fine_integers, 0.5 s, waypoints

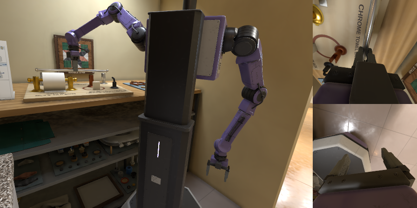R 199 -242 420, 0 0 -100, 0 -100 0, 94. L 47 754 973, 0 0 -100, 50 87 0, 15. Base. Camera -738 -235 1082, 88 40 -27, 43 -90 7
19869,-24161,42012,31411,-2,0,9400,4741,75372,97257,8121,30294,-26,1507,0,0,0

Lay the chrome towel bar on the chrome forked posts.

19774,-24210,42003,31416,-1,-1,9400,4715,75381,96763,8083,30326,100,0,-1,0,-5
